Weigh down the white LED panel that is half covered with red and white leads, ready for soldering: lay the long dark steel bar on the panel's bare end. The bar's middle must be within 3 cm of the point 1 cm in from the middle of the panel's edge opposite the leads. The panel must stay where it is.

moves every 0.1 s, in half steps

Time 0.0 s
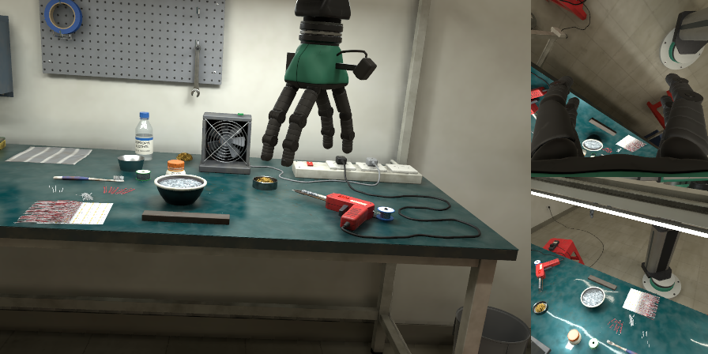C515 R518537430500600500433500425126t518426647i518574647m482574647r482426647e500476414

Rt500501500i500499500m500499500r500501500
R492500512500498500500t500509500i500491500m500491500r500509500
R480500530500492500500t500512500i500488500m500488500r500512500
R465500552500486500500t500511500i500489500m500489500r500511500
R453500574500482500500t500507499i500490499m500490499r500510499
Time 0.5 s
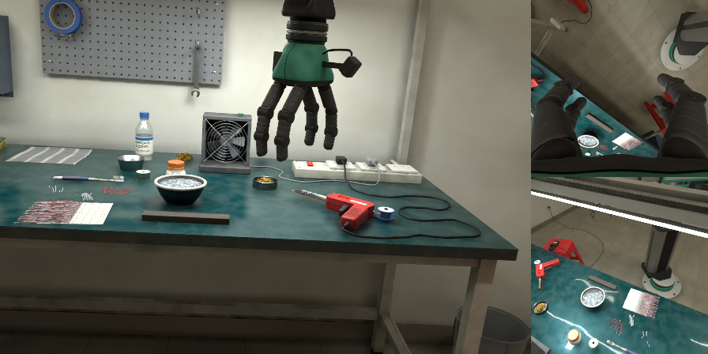C515 R513537439500600500439500421106t518439647i518561647m482561647r482439647e496476419

R447500583500480500500t500506500i500489500m500489500r500511500
R443500587500478500500t500505500i500489500m500489500r500511500
R443500585500478500500t500506500i500488500m500488500r500512500
R443500585502478500500t500507500i500489500m500489500r500511500
R445500585502478502500t500508500i500489500m500489500r500511500
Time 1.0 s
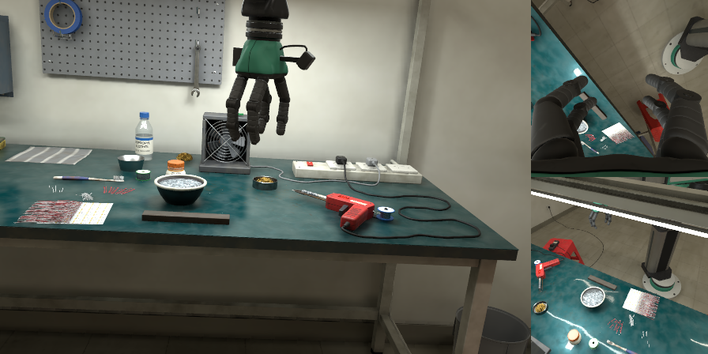C515 R497537463500600500457500410078t518449647i518543647m482543647r482457647e483476441

R445500585500478502500t500509500i500490500m500490500r500510500
R443500587500478500500t500509500i500495500m500495500r500505500
R443500587502478500500t500509500i500496500m500496500r500504500
R443500585502478500500t500505500i500499500m500499500r500501500
R445500585500478500500t500507499i500485497m500485497r500515497
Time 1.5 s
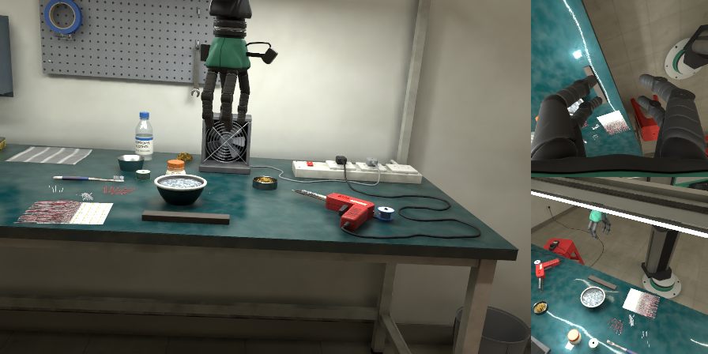C515 R482537487500600500477500403058t518461647i518535647m482535647r482465647e471476463

R445500585500478502500t500504500i500499500m500499500r500501500
R445500585500480502500t500509499i500490498m500490498r500510498
R443500585500480500500t500501500i500506501m500506501r500494501
R443500585502478500500
R451500574502480500500
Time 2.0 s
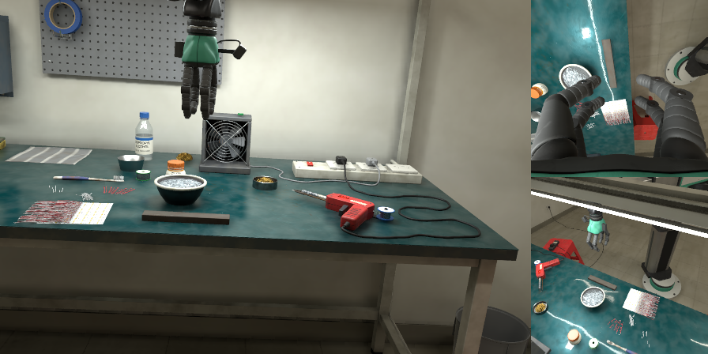C515 R466537510500600500498500400051t518466646i518533646m482533646r482467646e458476485

R461500558500486500500
R474500540500490502500
R488500522
R494500508502498500500
hold
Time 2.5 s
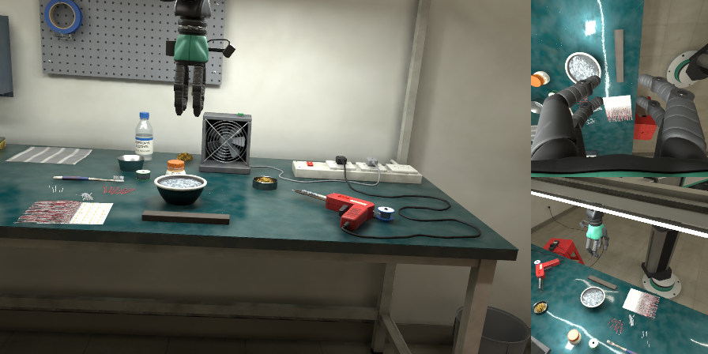C515 R461537518500600500504500400053t518466646i518534647m482534647r482466647e453476495

R500500500
hold
hold
R500502500
R500512500e500512502
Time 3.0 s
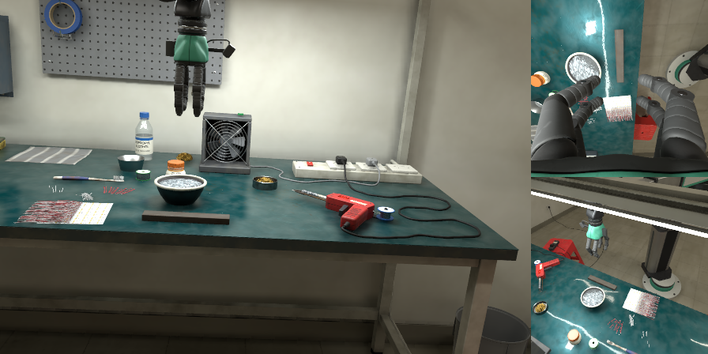C515 R461538518500600500504500400053t518466646i518534647m482534647r482466647e453476494

R500524500e500524502
R500534500e500534502
R500542500e500540502
R500552500e500544502
R500558500e500544502
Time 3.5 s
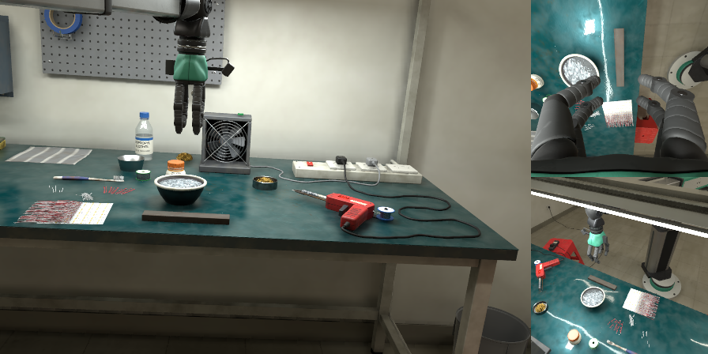C515 R461548518500600500504500400053t518466646i518534647m482534647r482466647e453485494

R500558500e500544502
R500556500e500542502
R500558500e500542502
R500556500e500542502
R500556500e500542502
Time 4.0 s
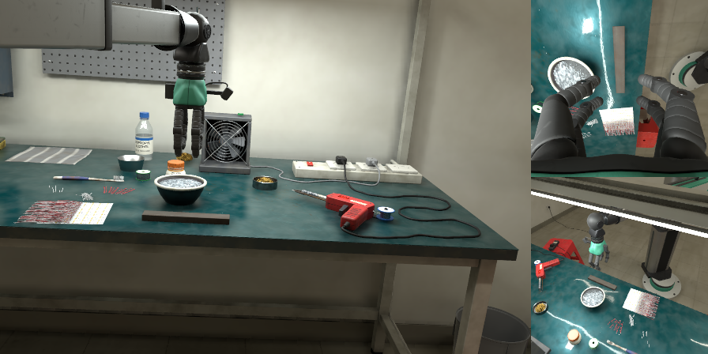C515 R461560518500600500504500400053t518466646i518534647m482534647r482466647e453498494

R500558500e500542502
R500556500e500542502
R500558500e500542502
R500558500e500542502
R500556500e500542502
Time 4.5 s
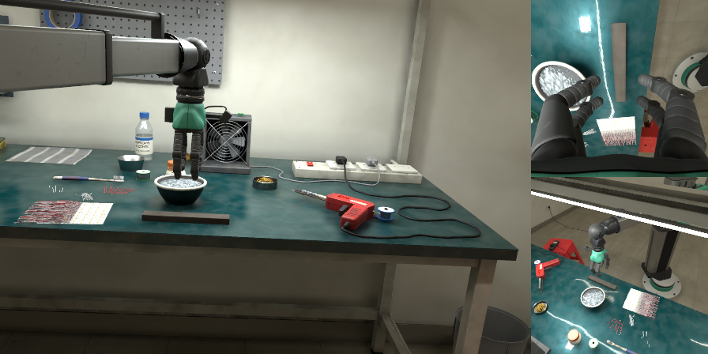C515 R461573518500600500504500400053t518466646i518534647m482534647r482466647e453510494

R500556500e500542502
R500556500e500542502
R500552500e500542502
R500546500e500542502
R500534500e500534502
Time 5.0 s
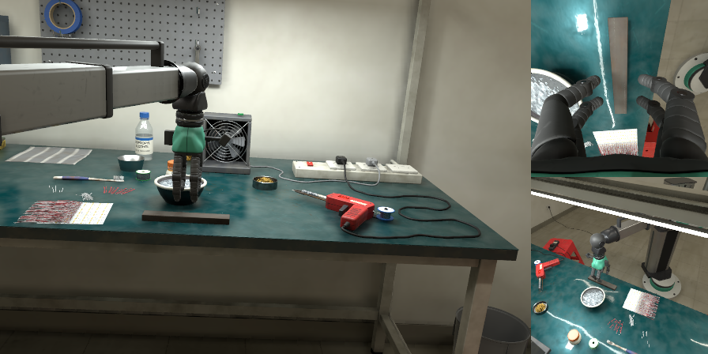C515 R461585518500600500504500400053t518466646i518534647m482534647r482466647e453523494

R500516500e500516502
hold
hold
hold
hold
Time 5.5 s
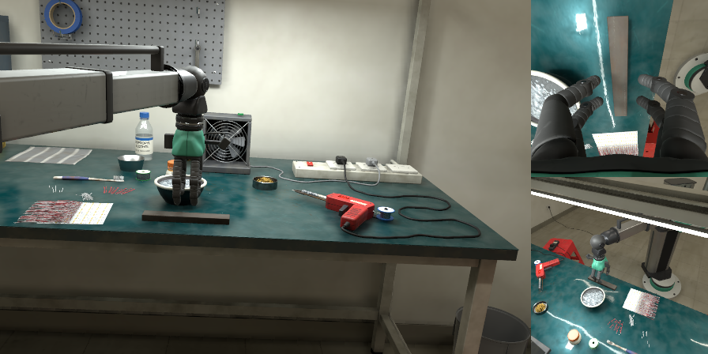C515 R461586518500600500504500400053t518466646i518534647m482534647r482466647e453525494

R500504500
R500518500e500518502
R500534500e500534502
R500544500e500542502
R500546500e500544502
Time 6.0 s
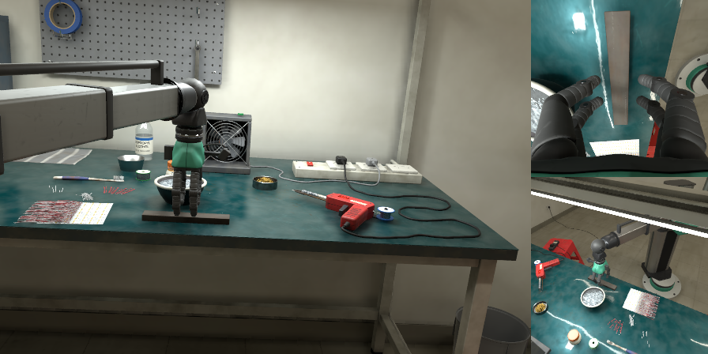C515 R461594518500600500504500400053t518466646i518534647m482534647r482466647e453531494

R500538500e500538502
R500522500e500522502
hold
hold
hold
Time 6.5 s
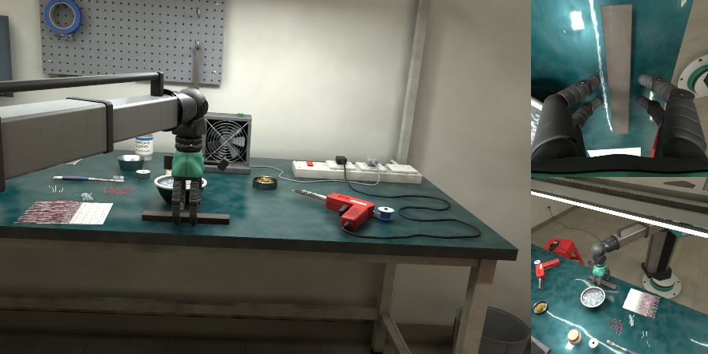C515 R461598518500600500504500400053t518466646i518534647m482534647r482466647e453536494

hold
Rt500504500i500495500m500495500r500505500
Rt500511500i500488500m500488500r500512500
Rt500511500i500488500m500488500r500512500
Rt500511500i500488500m500488500r500512500
